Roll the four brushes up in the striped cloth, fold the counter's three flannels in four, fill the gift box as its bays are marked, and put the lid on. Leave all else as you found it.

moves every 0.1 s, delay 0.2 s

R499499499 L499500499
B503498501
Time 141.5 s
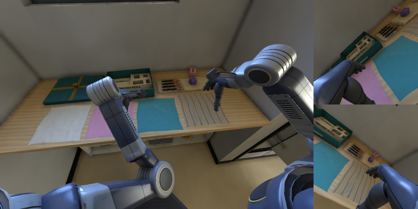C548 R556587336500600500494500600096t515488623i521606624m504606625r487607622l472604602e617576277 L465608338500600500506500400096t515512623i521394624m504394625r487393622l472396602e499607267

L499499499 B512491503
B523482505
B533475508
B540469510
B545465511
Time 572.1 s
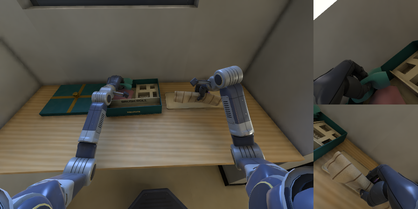C548 R556613363500600500494500600010t516536623i521560625m504561624r488557622l472560610e584615286 L443623398504579561494561421000t515459623i521443625m504445625r487447622l472447609e430624273

L500505489495500500500
L500504489495500500500
L501504489495500500500i499510497
L501504490495500501500
L501503492496500501500
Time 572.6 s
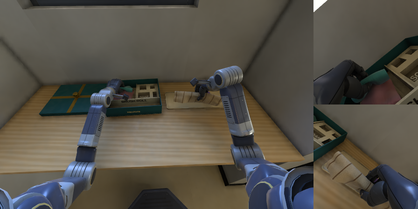C548 R556613363500600500494500600010t516536623i521560625m504561624r488557622l472560610e584615286 L444626392504584553494554416000t515459623i521443625m504445625r487447622l472447609e430626271

L500501494t502482492r500502499
L500500497499500500500m501507497
hold
hold
hold
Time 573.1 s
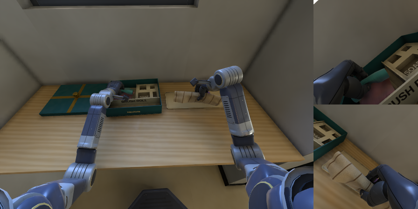C548 R556613363500600500494500600010t516536623i521560625m504561624r488557622l472560610e584615286 L444628390503587550494550414000t515459623i521443625m504445625r487448622l472447609e430626270

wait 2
Lt502485494i500508497m500504498r500499500l500499500
L500498499499500500500t501498498i500499499m500496499r500491501l500493501
Lt500513501i500489500m500489500r500486500l500483500
L500498498499500500500t499519501i500486500m500489499r501482500l500485500
L500498498t499519502i500487501m500487501r501489499
L500497499499500500500t500510501r500493500l501493499
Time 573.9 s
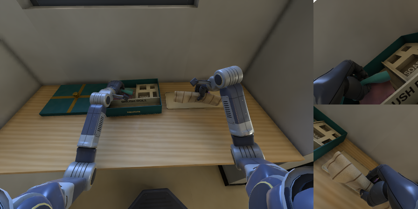C548 R556613363500600500494500600010t516536623i521560625m504561624r488557622l472560610e584615286 L444627390503587548494549413018t515468624i521435625m504437625r487435622l472433610e430626271

Lt500503500i500498500
L500498499499500500500
hold
L500498499499500500500
L500498498
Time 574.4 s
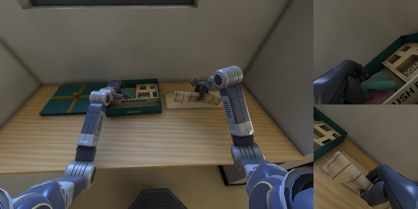C548 R556613363500600500494500600010t516536623i521560625m504561624r488557622l472560610e584615286 L444627390503588547494547412034t515478624i521429625m504428626r487429622l473426609e430625272

L500497498499500500500
L500496497
L500494495499500500500
L500494492
L500492491499500500500
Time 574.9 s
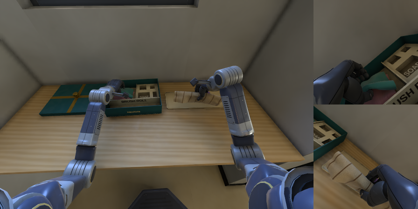C548 R556613363500600500494500600010t516536623i521560625m504561624r488557622l472560610e584615286 L444625388503589545494545411034t515478624i521429625m504428626r487428622l473426609e430625272

L500491489498500500500
L501489489498500500500
L501488489498500500500e495497502
L501487490497500500500
L501488490496500500500
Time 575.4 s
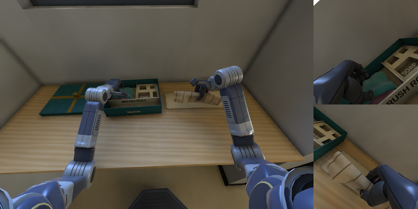C548 R556613363500600500494500600010t516536623i521560625m504561624r488557622l472560610e584615286 L445620383503591542494542410034t515478624i521429625m504428626r487428622l473426609e429625272

L501488491496500500500
L500488492497500500500
L500489493497500500500
L500491494497500500500
L501493495
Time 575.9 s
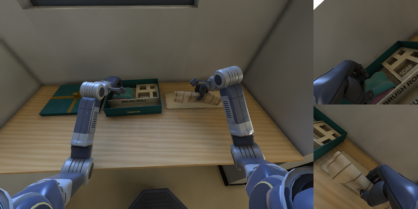C548 R556614363500600500494500600010t516536623i521560625m504561624r488557622l472560610e584615286 L445615379503593537494537407034t515478624i521429625m504428626r487428622l473426609e427623274

hold
hold
L499499499
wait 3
R497498499 L495499498499500501500t500508500i500492500m500492499r500492500l500493500
R494496500500499500500 L488498497
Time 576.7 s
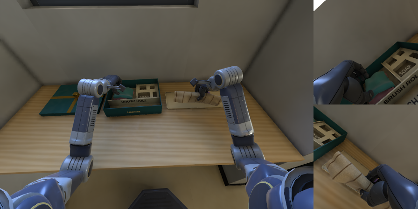C548 R556614363500600500494500600010t516536623i521560625m504561624r488557622l472560610e584615286 L445612378503594535494535406034t515478624i521429625m504428626r487428622l473426609e427622276

R491495500 L482497496499500500500m500494500l500494500
R488494500500499500500 L479496496498499500500l500497500
R486492501499498500500 L476495496498499500500
R484491501499498500500 L474495495498499500500
R481491501500498500500 L472495495498499500500
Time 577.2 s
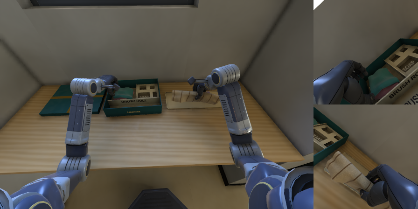C548 R551611363500600500492501600010t516536623i521560625m504561624r488557622l472560610e582612289 L437611376502595532495532405050t515485624i521421625m504421625r487421622l473419609e424621276

R479491501500497500500 L472495495498499500500
R478492501 L473494495498499500500
R477494501499498500500 L474495494497499501500
R477496501 L473495495
R477498501500499500500 L473495495498499500500
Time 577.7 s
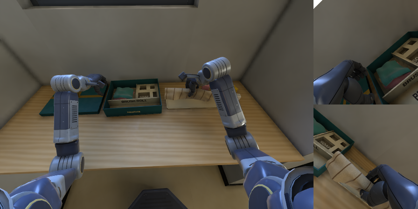C548 R540607364500600498488502599010t516536623i521560625m504561624r488557622l472560610e578608296 L422609374501596528496528404050t515486624i521421625m504421625r487421622l473418609e418618277

R476498500500499500500 L473496494498499500500
R476499500500499500500 L473496494498499500500
R477499500500498500500 L473497494498499500500
R477499500e491494508 L473497494498499500500
R477499500500499501500e491494508 L473498493498499500500
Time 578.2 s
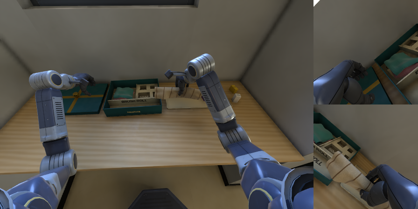C548 R527607365501600498486503599010t516536623i521560625m504561624r488557622l472560610e571606300 L406607371501597524498524403050t515486624i521421625m504421625r487421622l473418609e413614277

R477499501500499501500 L473499493498498501500
R477499501500499500500 L474499493498498501500e488493498
R478499500500499500500 L475499493498499500500
R478499500500498500500 L474499493499499500500
R477499500 L474499493499499500500
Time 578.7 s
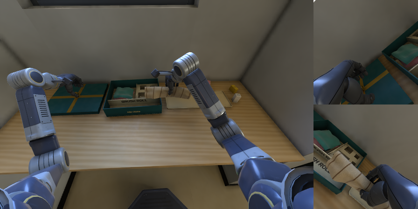C548 R514606366501600497483503599010t516536623i521560625m504561624r488557622l472560610e565603304 L391606367500598520500520402050t515486624i521421625m504421625r487421622l473418609e407611276

R477499500500499500500 L473499494498499500500
R477499500500499500500 L473499493498498500500
R478500501500499500500 L474499493498498500500
R479499500500499501500 L474499493
R479499500500499501500 L476498494499499501500
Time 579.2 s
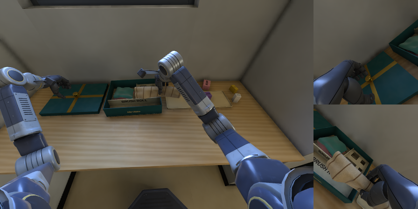C548 R500606366501600496481504598010t516536623i521560625m504561624r488557622l472560610e557600307 L376606364500599516503517401050t515486624i521421625m504421625r487421622l473418609e402606275

R478499500500499500500 L480499494498499501500
R477499500500498500500 L484499495
R477499501e486490505 L489499496499499500500
R478499500500499500500 L495498498
R479499500500499500500
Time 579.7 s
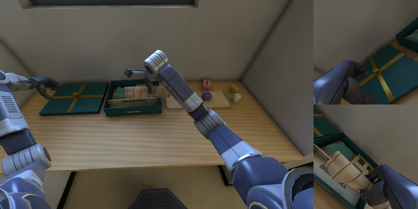C548 R487606367501600496478504597010t516536623i521560625m504561624r488557622l472560610e549596310 L364607361499599514504514401050t515486624i521421625m504421625r487421622l473418609e398602275

R478499500
R478499500500499500500
R478499500500498500500
R478501500
R480505500500499501500
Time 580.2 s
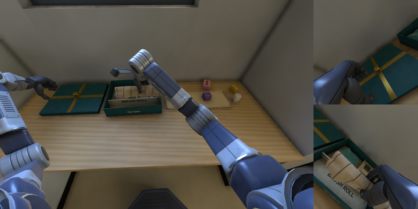C548 R475606368502600495476505597010t516536623i521560625m504561624r488557622l472560610e540591311 L363606361499599513505513401050t515486624i521421625m504421625r487421622l473418609e398602275

R483510500
R490514500499499500500
R497517500
R500516499
R501513499
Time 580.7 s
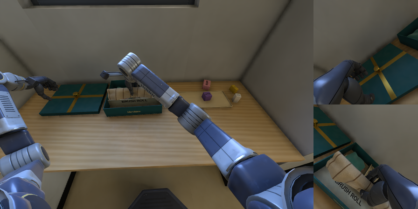C548 R465611368502600494474506596010t516536623i521560625m504561624r488557622l472560610e534590310 L363606361499599513505513401050t515486624i521421625m504421625r487421622l473418609e398602275

R501509499500500500500
R502506499
R501502499
hold
hold
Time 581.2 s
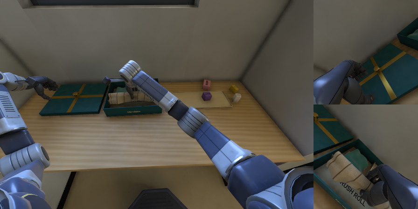C548 R465618368502600494474507596010t516536623i521560625m504561624r488557622l472560610e535593308 L363606361499599513505513401050t515486624i521421625m504421625r487421622l473418609e398602275

hold
hold
R502499498
R503498498 L502499499
hold
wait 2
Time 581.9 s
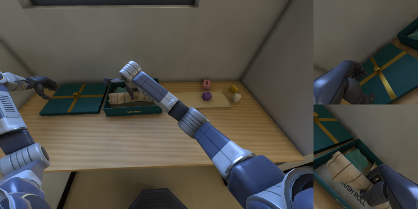C548 R465618368502600494474506596010t516536623i521560625m504561624r488557622l472560610e535594308 L363606361499599513505513401050t515486624i521421625m504421625r487421622l473418609e398602275

hold
R501500499
R501501499
R501503499499501500500
R501504499
R501504499
R501505499
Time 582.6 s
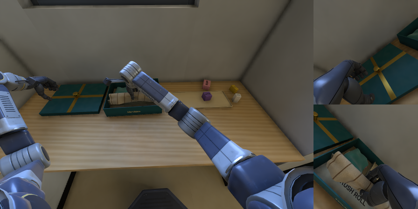C548 R465619368502600493475507596010t516536623i521560625m504561624r488557622l472560610e535594308 L363607361499599513505513401050t515486624i521421625m504421625r487421622l473418609e398602275

R502505499
R501505499
R501504500
R501504500e501498501
R501504499500501500500
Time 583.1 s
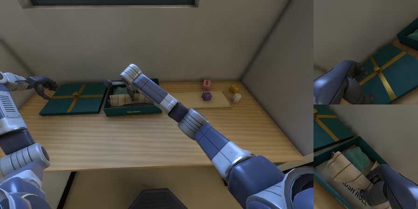C548 R465622368502600493475507596010t516536623i521560625m504561624r488557622l472560610e535595307 L363607361499599513505513401050t515486624i521421625m504421625r487421622l473418609e398602275

R501504499
R501505499
R501505499
R501505499
R501504499
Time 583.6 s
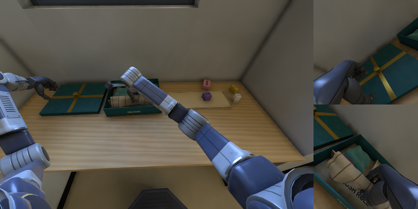C548 R465625368502600493476508597010t516536623i521560625m504561624r488557622l472560610e536596307 L363607361499599513505513401050t515486624i521421625m504421625r487421622l473418609e398602275

R501504499
R501505498
R501505498
R501504498
R502504498
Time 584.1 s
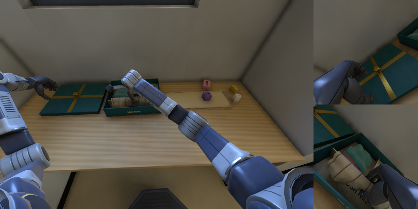C548 R465629368502600493476508597010t516536623i521560625m504561624r488557622l472560610e536598306 L363607361499599513505513401050t515486624i521421625m504421625r487421622l473418609e398602275

R502504497
R501505497
R501499499
hold
hold
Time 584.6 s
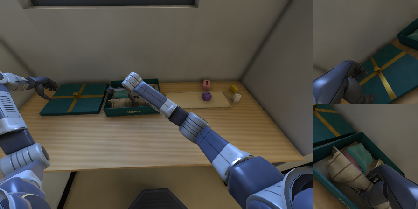C548 R465630368502600494476506597010t516536623i521560625m504561624r488557622l472560610e536599306 L363607361499599513505513401050t515486624i521421625m504421625r487421622l473418609e398602275

hold
hold
hold
hold
R501500497500502500500
R502500495500503500500t500503499i500498499m500501500r500502500l500502500
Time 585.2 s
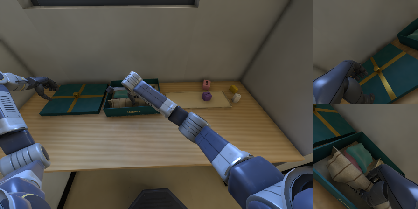C548 R465630368502600493476507597010t516536623i521560625m504561624r488557622l472560610e536598306 L363607361499599513505513401050t515486624i521421625m504421625r487421622l473418609e398602275

Rt499496501i500503500m500504501r500507500l500506500
R502500498t499492501i500506500m500506501r500508500l500507500
Rt499489502i500508501m500507502r500509500l501508500
R501499499t499490501i501507501m500508501r500506500l501506500
Ri500503500m500507501
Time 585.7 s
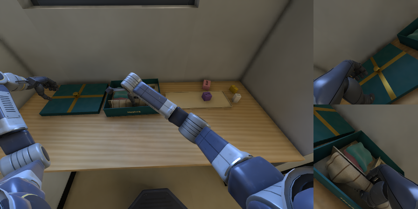C548 R466630367502600493478507597015t515532624i521563625m504563624r488563622l472565610e536599306 L363607361499599513505513401050t515486624i521421625m504421625r487421622l473418609e398602275

Rt500499500m500506501
Ri500499500m500505501
Rt501500500i500501500m500506501r500502500l500502500
Rm500506501
R501499499t500497500i500504500m500508501r500504500l500504500
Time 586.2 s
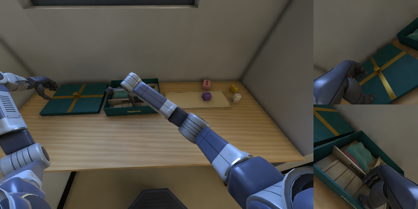C548 R466630367502600493478507597030t515524625i521569625m504569625r488569622l473571610e536599306 L363607361499599513505513401050t515486624i521421625m504421625r487421622l473418609e398602275

R501498500i500503500
R501498500t500495500i500504500m500507500r500504500l500504500
R501497499t500495500
R501497499t500494500i500503500m499507500r500503500l500503500
R501497500t500494500
